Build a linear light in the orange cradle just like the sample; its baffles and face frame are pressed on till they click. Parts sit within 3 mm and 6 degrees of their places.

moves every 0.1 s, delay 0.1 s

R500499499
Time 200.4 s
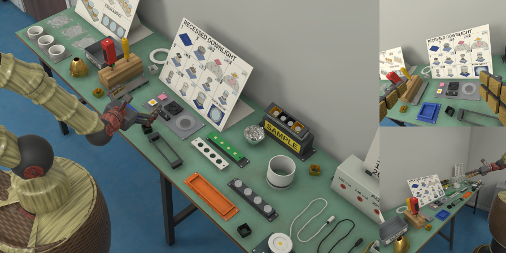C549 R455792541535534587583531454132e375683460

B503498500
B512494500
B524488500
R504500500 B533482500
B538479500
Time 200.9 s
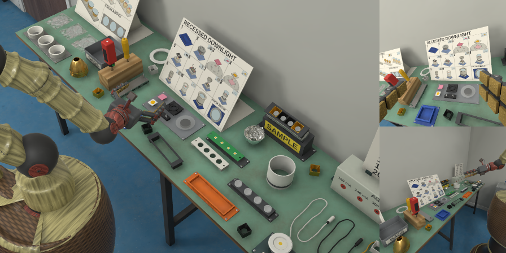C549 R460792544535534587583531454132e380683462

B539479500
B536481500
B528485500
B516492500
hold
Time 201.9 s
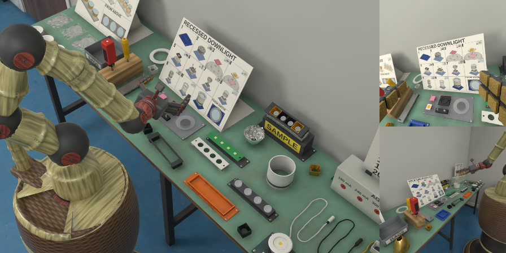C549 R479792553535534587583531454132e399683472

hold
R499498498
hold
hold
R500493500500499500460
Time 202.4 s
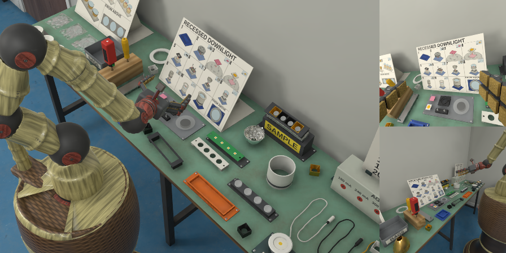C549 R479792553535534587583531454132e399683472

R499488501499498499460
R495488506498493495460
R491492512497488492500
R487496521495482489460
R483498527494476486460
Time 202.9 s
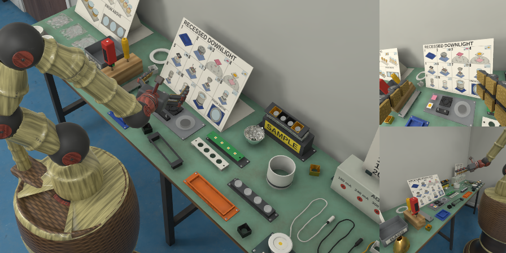C549 R476788559524536590592520467118e400682471

R481499530493473483460
R480500530492471482460
R479499531492471482460
R479498531492471482464
R479498531492470482500
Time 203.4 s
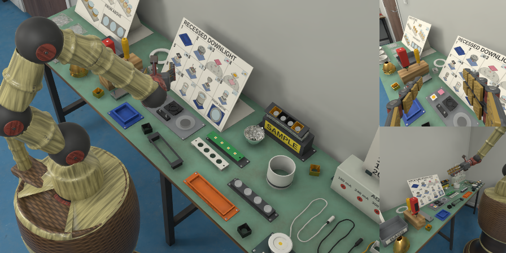C549 R467789574495545589599491510076e408681475

R479499531491470482500
R479502531491471482500
R479506531492471481500
R480514531492471482500
R480523531492471482500
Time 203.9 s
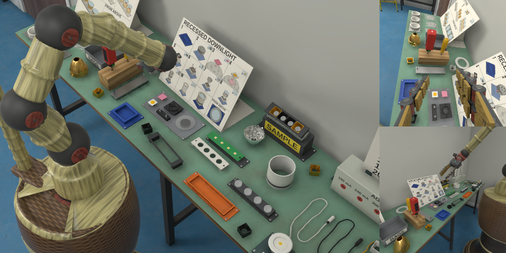C549 R455792593469567568569466564054e420680488

R480534531492471482500
R481540530493471482500
R481544530492471482500
R480545530492471482500
R480544530493471482500
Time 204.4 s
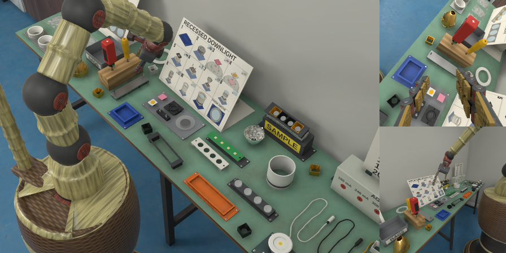C549 R446811608465584540520464591054e428685508

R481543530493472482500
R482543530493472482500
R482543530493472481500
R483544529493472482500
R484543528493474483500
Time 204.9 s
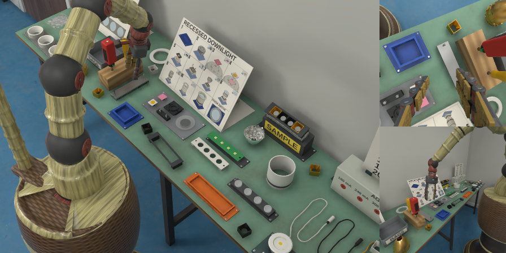C549 R436835625482598512462481591054e427698536

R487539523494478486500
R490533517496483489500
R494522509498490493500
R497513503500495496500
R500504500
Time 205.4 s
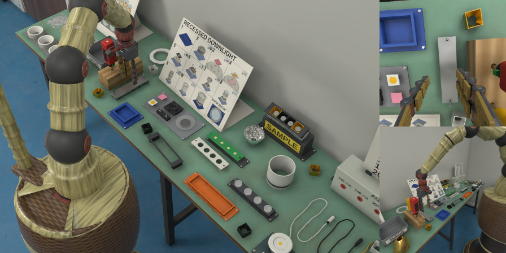C549 R430853635500600499434500575054e419714556

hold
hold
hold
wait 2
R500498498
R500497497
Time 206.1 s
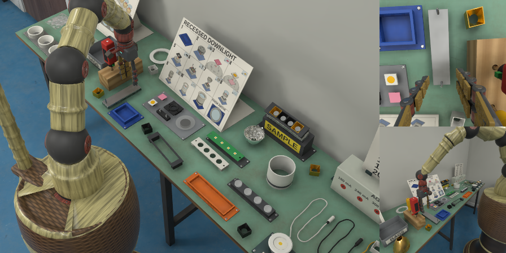C549 R430854635500600500433500574054e419715556

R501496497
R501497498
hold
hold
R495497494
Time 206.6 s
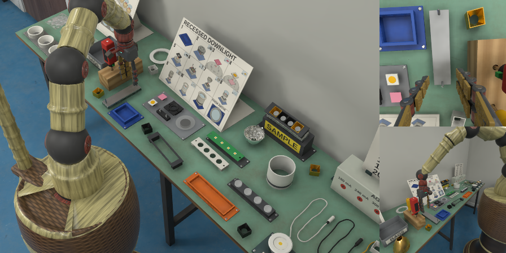C549 R431854635500600500433500574054e419715556

R491498489
R487504485
R487512485499500501500
R491521489
R496526495
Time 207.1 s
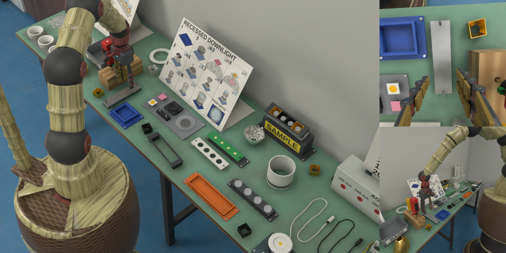C549 R426856630500600500433500574054e417714555

R499522498
R500513499501500500500
R501504499
hold
hold
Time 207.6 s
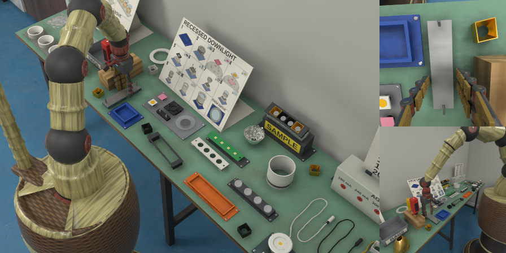C549 R425866629500600500433500574054e417719558

R500498499
R500498499500500500482
hold
hold
hold
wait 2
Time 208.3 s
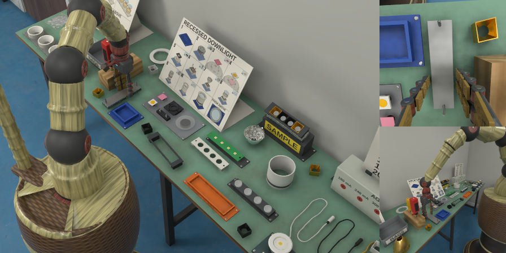C549 R425866629500600500433500574050e417719558

hold
hold
hold
R500498499500500500504
R500497499
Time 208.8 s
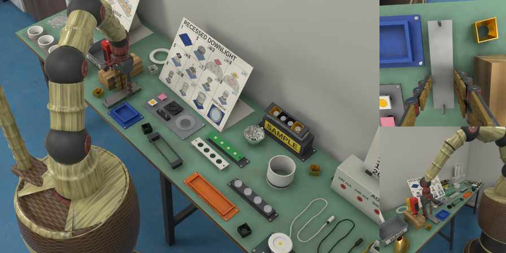C549 R425866629500600500433500574043e417719558

R500491499
R501483498
R504468495500502500500
R508458489500504500500
R516460480500507500500
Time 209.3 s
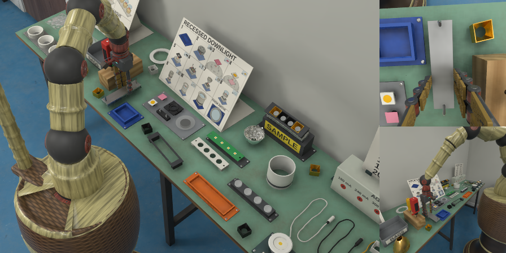C549 R426860629500600500434500575043e417715555

R525470469500511500500
R534485459499515500500
R540493453499517500500
R543498448499518500500
R543497447499519500500
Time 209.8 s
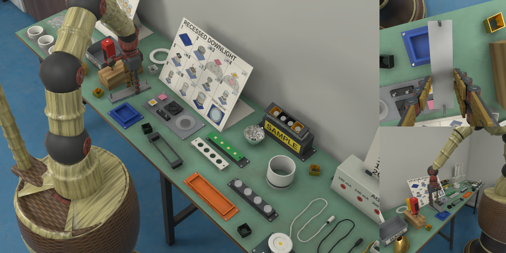C549 R439848612500600500451500587043e423703542

R543497447499520500500
R543498448499519500500
R543498448499519499500
R543498447499519499500
R543498447499519499500
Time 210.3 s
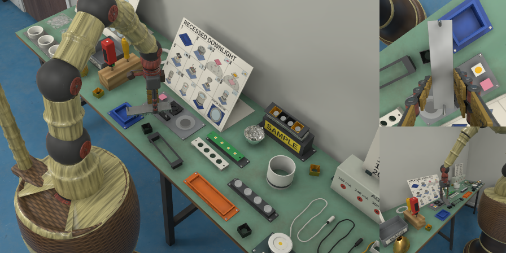C549 R462848586499600500483499599043e433696527

R544498447499519500500
R544498448499519500500
R544498448499519499500
R544498448499520499500
R544498448499520499500
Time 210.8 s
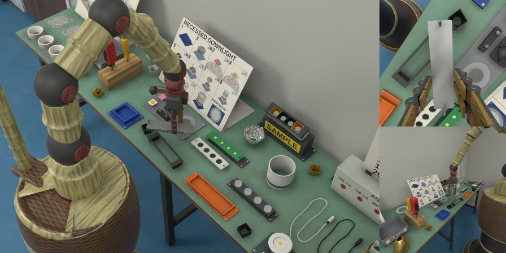C549 R486848557499600500521500598043e446693511

R544499448499519499500
R543499448499519499500
R543499448499519500500
R544498448499519500500
R543498450499519499500
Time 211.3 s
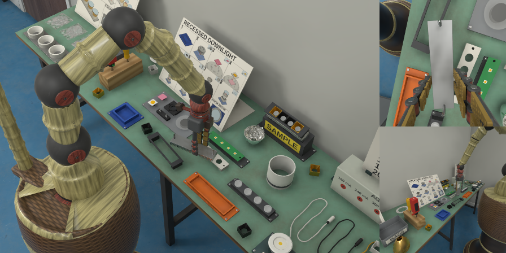C549 R506848533499600501550500586043e454694502

R540499452499518499500
R533503460499514499500
R525507470499511499500
R515510482499507499500
R508509491
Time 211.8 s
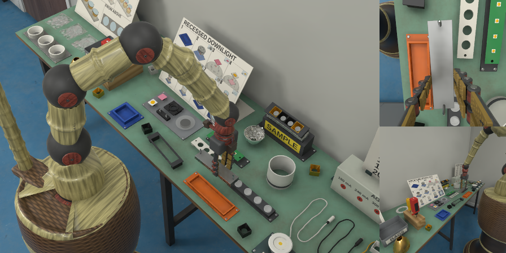C549 R525850510499600500572500569043e465697492

R503505497500501499500
hold
hold
hold
hold
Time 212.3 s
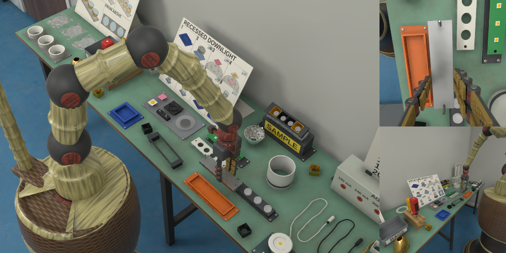C549 R527853508500600500575500567043e468700491

hold
R498497501
R498497502
hold
R498498500
hold
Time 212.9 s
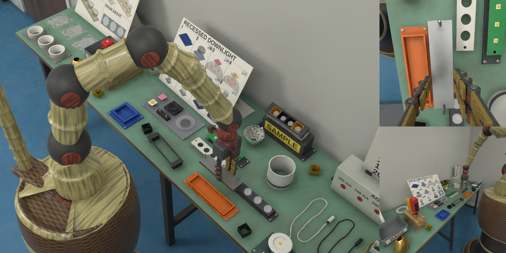C549 R527853508500600500575500567043e468699492

hold
R496497495
R493498489
R487499479
R483501471
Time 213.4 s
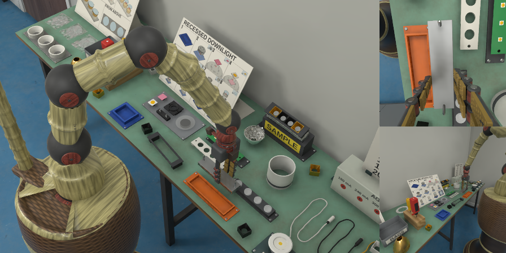C549 R526854505500600500575500567043e467699490

R482508470500499500500
R484514474
R490514484
R495510493
R498504498
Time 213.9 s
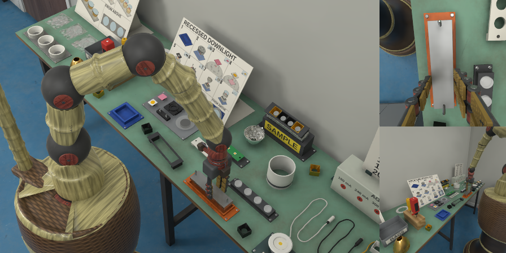C549 R519860493500600500574500567043e467700484

hold
hold
hold
hold
hold
R499499501
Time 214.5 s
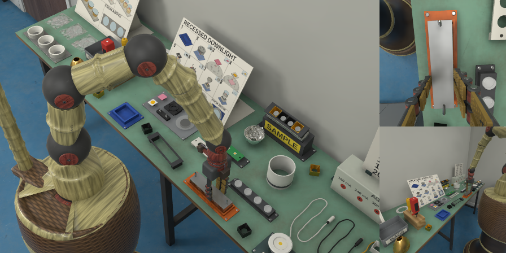C549 R519861493500600500574500567043e468701484

R499500501
R499502500
R499503500
R499504500
R499503500
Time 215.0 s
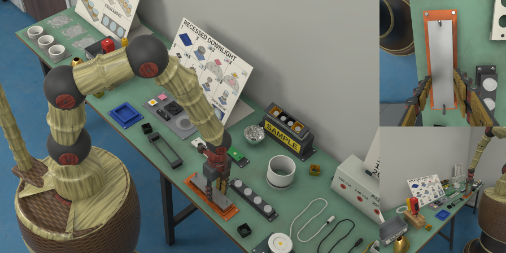C549 R519862493500600500574500567043e469702485

R499504500
R498504500
R499504500
R499498500
hold
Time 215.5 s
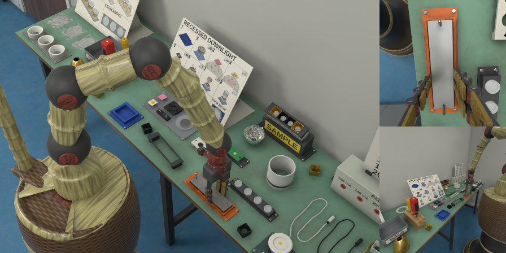C549 R519865493500600500574500567043e470703485

hold
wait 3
R499498500500500500510
hold
hold
hold
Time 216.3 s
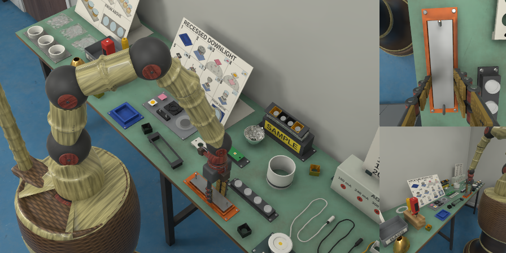C549 R519865493500600500574500567046e470703485

hold
hold
hold
R498494499
R498488500
R499476501
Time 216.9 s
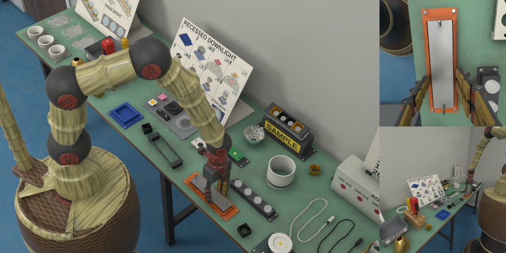C549 R519864493500600500574500567053e470703485

R500465502
R501462509
R502467518
R505477531
R507488542
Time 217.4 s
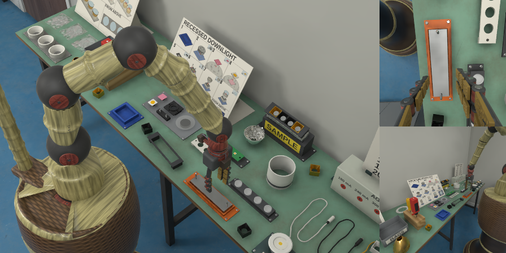C549 R519849497500600500574500567053e461694485

R509496552
R509499557
R509498560
R509498561
R509502558
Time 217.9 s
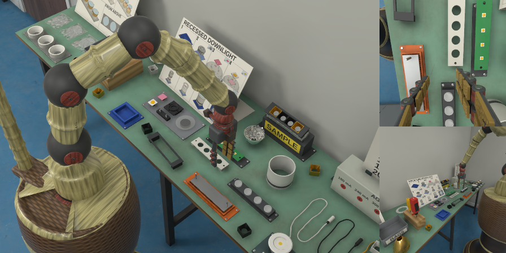C549 R525846527500600499574501567053e464697501

R509508555
R507514546
R505520536
R503518522
R502513511
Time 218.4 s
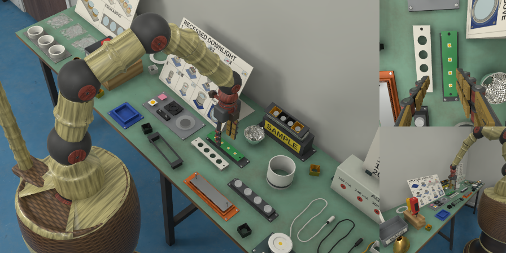C549 R529854551499600499574501567053e470707514

R500505504
R499501501
hold
hold
R500503500500501500495
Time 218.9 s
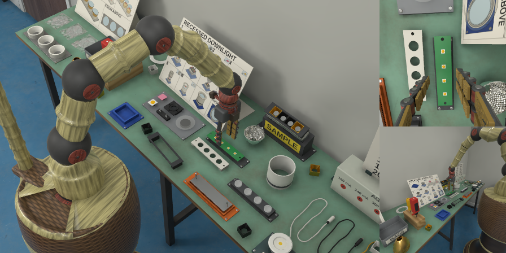C549 R530856553500600500574500567053e471708515

R500508500
R500515500
R500520500
R499518500500500499500
R499512500
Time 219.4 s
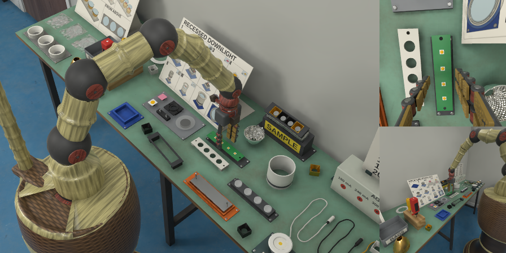C549 R530862553499600500575501566048e474713517

hold
hold
hold
hold
R499499500500500500484
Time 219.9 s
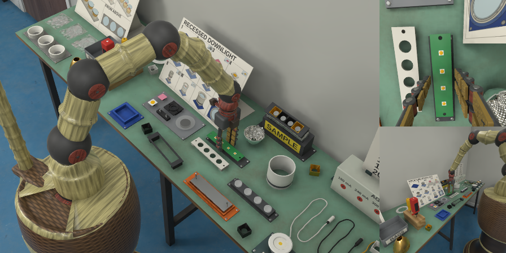C549 R530866553500600500575500566048e475715518

hold
hold
hold
hold
hold
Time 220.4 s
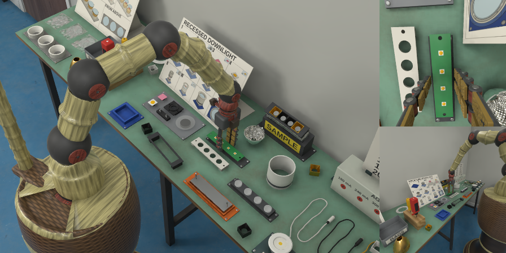C549 R530866553500600500575500566044e475715518

hold
hold
hold
hold
R499497499
R499492499
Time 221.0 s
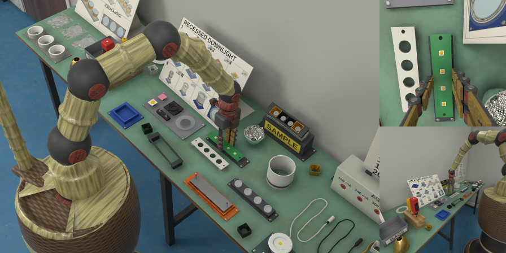C549 R530866553500600500575500566037e475715518

R499485498
R497474493
R495466484
R491469472
R488479460
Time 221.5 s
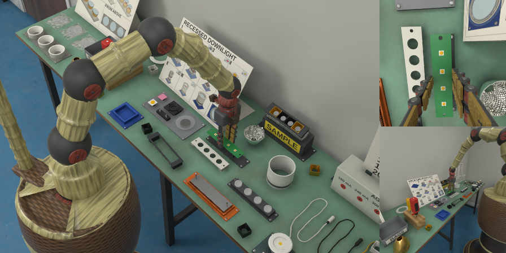C549 R530857550501600500575500566037e471708514

R485491450
R484496443
R483499440
R483499440
R483498442
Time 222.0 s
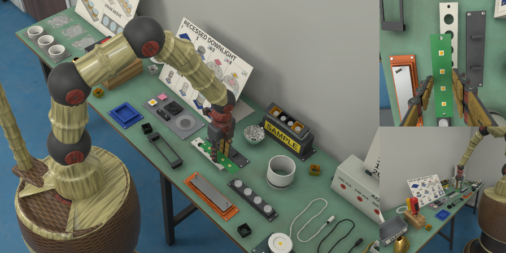C549 R523852525500600501575499566037e465699499

R484499446
R487502456
R490504467
R494507481
R497507490500500500500
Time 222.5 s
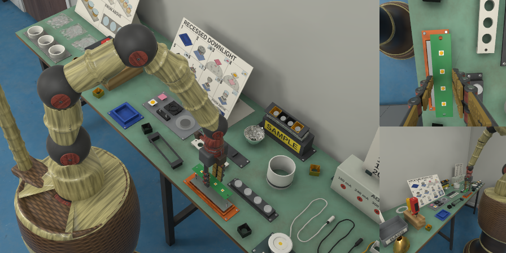C549 R516853500500600501575500566037e462695487

R498505497
R499500499
hold
hold
hold
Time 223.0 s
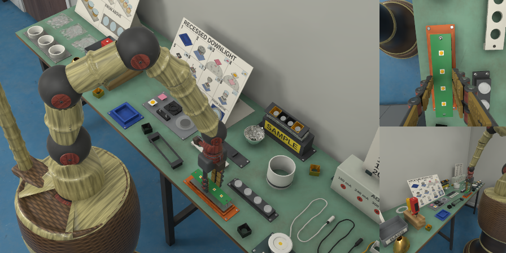C549 R515856497500600500575500566037e463696486

R500501499
R500503499500499500500
R499504499
R499504500
R499505500
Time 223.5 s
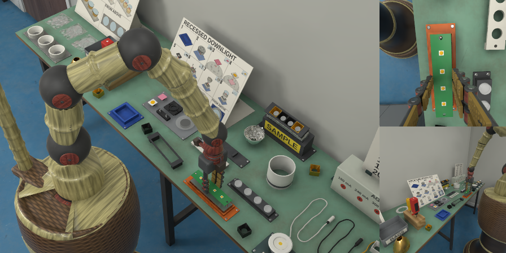C549 R515857497500600500574500567037e464697486

R498505500
R498504500
R498504500
R499504499
R499504499
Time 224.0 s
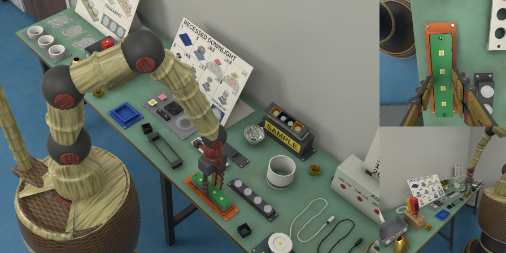C549 R515860497500600500574500567037e466699487

R499504500
R498504500
R499505500
R499504500
R499498500
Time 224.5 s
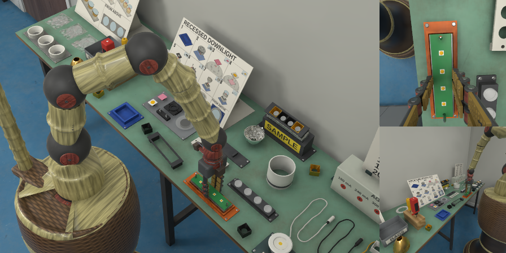C549 R515863497500600500574500567037e468701487

hold
hold
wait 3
R499498499500500500513
hold
hold
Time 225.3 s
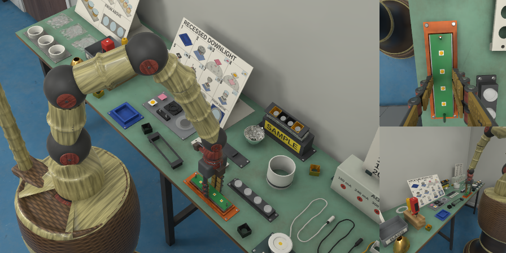C549 R515863497500600500574500567037e468701487

hold
hold
hold
hold
R499494500
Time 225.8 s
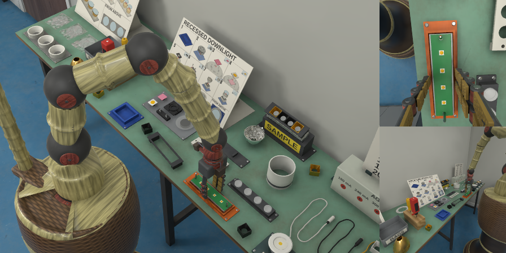C549 R515863497500600500574500567050e468701487

R499487500
R499475504
R498465510
R498467522500501500500
R498478535
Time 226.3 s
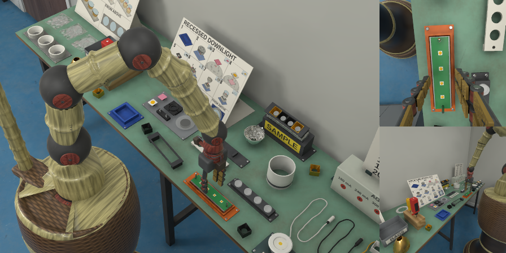C549 R515852500500600500574499567050e460694488

R498490549
R499496560500501500500
R499500564
R497504563500501500500
R497511555501501500500
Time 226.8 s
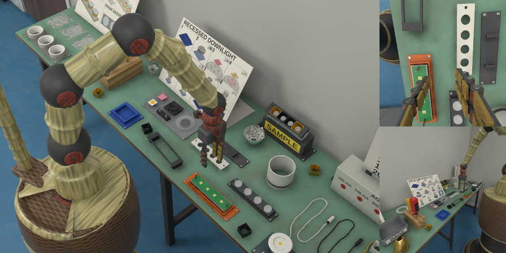C549 R515849524500600499576500566050e460695499

R498518544
R498519528501501500500
R499515514
R499508505
hold
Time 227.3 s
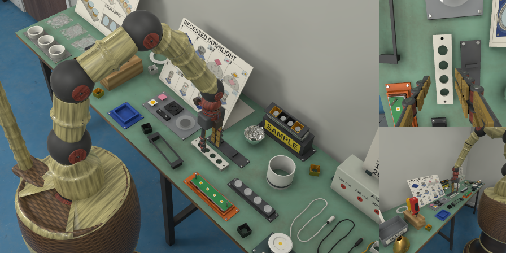C549 R515857545500600499576501565050e464702512

hold
hold
R499503500501500500500
R500508500
R499515499
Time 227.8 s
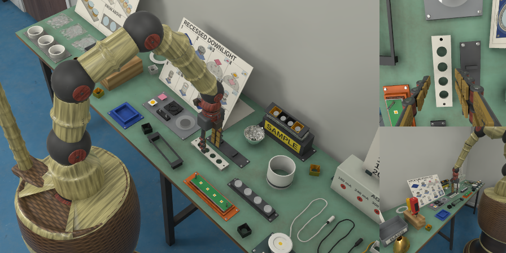C549 R515858545500600500576500564050e464703512

R499519499
R499518499
R499511500
R499505500
R499500500
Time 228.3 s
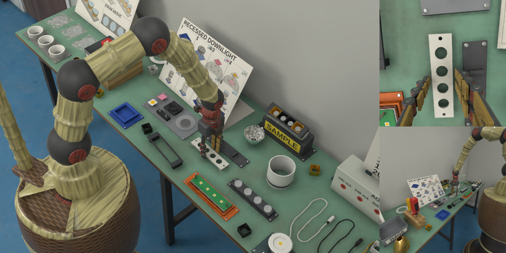C549 R515867545500600500576500564050e468709514

hold
hold
hold
R499498499500500500486
hold
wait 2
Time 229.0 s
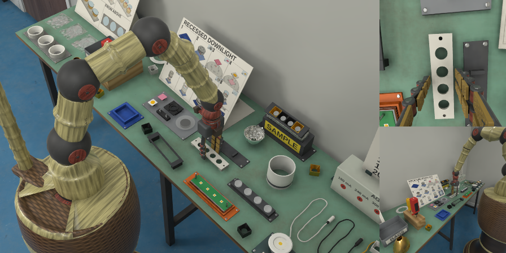C549 R515867545500600500576500564048e468709514

hold
hold
hold
hold
R499498500
